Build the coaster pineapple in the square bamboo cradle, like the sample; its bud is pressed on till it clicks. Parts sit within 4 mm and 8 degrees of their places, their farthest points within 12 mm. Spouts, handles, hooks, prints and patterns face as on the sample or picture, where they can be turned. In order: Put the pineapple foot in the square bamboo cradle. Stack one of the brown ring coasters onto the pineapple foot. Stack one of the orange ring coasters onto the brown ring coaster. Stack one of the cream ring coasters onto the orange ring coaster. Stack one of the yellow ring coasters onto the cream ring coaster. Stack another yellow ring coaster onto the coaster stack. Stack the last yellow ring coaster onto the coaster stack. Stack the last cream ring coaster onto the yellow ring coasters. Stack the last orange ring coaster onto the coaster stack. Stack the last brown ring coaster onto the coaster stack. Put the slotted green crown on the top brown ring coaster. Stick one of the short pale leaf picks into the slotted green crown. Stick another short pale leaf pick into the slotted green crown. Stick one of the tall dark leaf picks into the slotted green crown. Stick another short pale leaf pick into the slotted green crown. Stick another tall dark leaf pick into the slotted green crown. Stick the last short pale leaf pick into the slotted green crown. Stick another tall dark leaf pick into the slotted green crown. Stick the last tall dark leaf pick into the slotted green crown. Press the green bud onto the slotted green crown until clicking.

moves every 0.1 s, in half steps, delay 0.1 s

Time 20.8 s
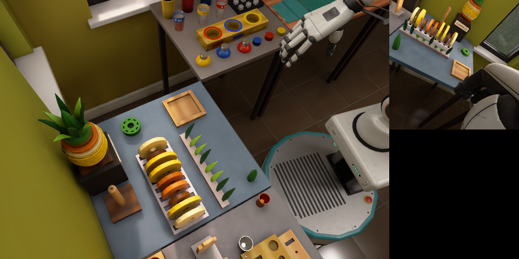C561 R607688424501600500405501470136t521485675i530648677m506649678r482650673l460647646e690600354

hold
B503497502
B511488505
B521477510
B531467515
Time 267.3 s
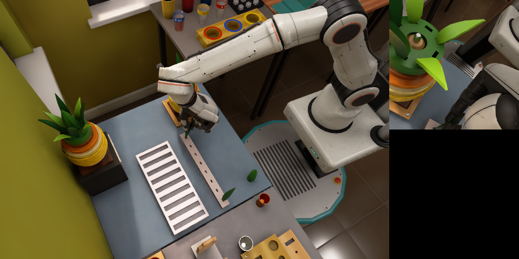C561 R505723374477596482588529539000t522554676i524574678m509562593r486558583l470559575e587613384

R505446521502500500500
R506428531i501489496m500502498r499502498l500501498
R505414537502500500500
R507404541504502501500
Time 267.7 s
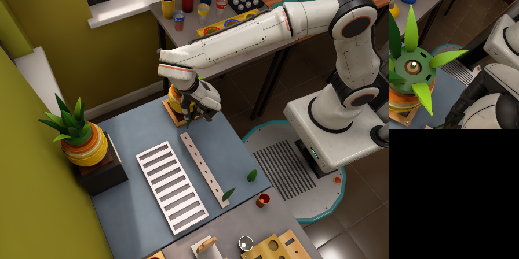C561 R506711379476596483587529539000t522554676i524574678m509564590r486560580l469560572e591610386

R509404543506502499500
R506404545508502499500
R506408547510502501500
R506410551514504502500
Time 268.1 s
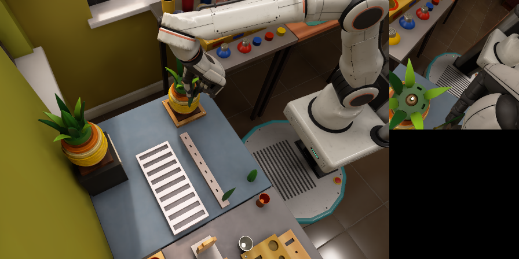C561 R507688390475596488588528539000t522554676i523574678m509564589r486560580l469560572e599606389

R505420557520504501500
R500460561522504501500
R496502560520504503500
R494524544514504502500
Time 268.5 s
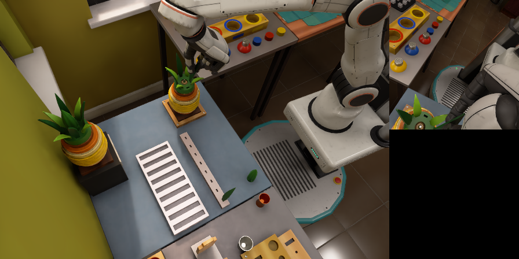C561 R507678403474596501588524540000t522554676i523574678m509565589r485560580l469560572e600605391

R497524524
R499514508
hold
hold
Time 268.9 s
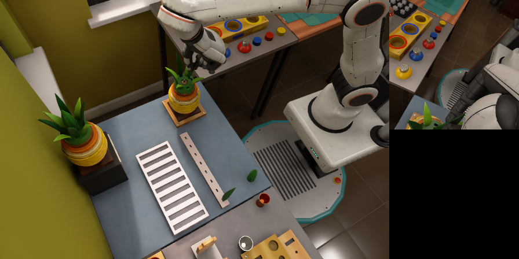C561 R507682407473596504589523540000t522554676i523574678m509565589r485560580l469560572e599606391

hold
Rt503511496r500501499
hold
hold
R510502503500500502500
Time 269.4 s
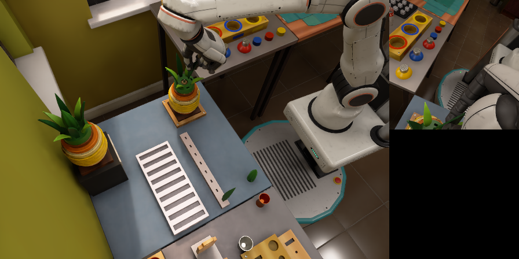C561 R507682407473596505589523540000t522554676i523574678m509565589r486561579l469560572e599606391

R515506506499502504500
R517506508
R513506506
R510504503500500502500
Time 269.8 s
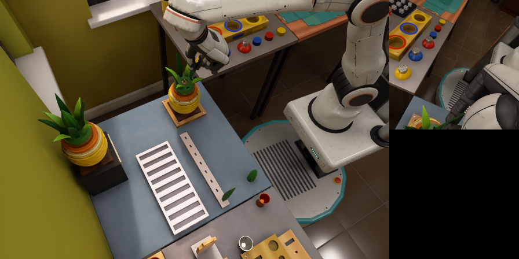C561 R509683408472596505589524539000t522554676i523574678m509565589r486561579l469560572e602604391

R506506501
R504504501
R502504500
R502504500
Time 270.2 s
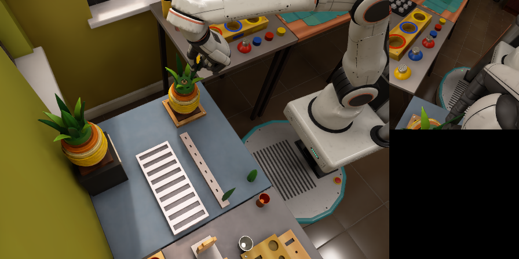C561 R510685408471596505588525539000t522554676i523574678m509565589r486561579l469560572e603604392

R502506500498500500500
R502504502496500498500
R499502506494500497500
hold
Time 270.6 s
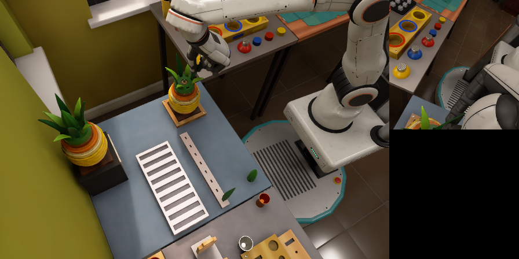C561 R510686408472596503589525539000t522554676i523574678m509564589r486561579l469560572e603604392

R502500502
hold
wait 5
R504500499
hold
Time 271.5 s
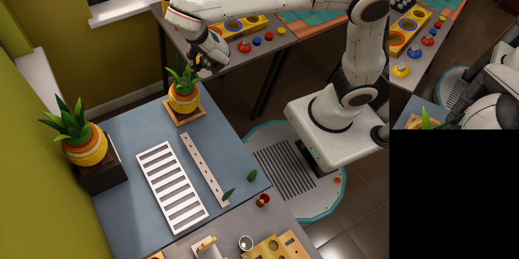C561 R510686408472596502589525539000t522554676i523574678m509565589r486561579l469560572e602604392

R502498500
hold
R499500506494500497500
R495502511485500492500
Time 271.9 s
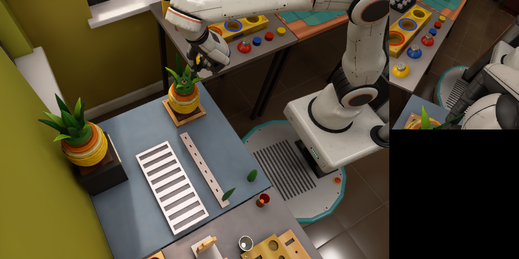C561 R510686408472596502589525539000t522554676i523574678m509565589r486561579l469560572e602604392

R492506519479500489500
R489508521479500489500
R494508515485500492500
R499510506
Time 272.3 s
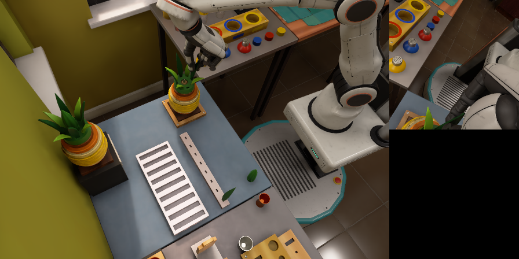C561 R508687411479597489591523535000t522554676i523574678m509565589r486561579l469560572e596607395

R502508500
hold
hold
hold
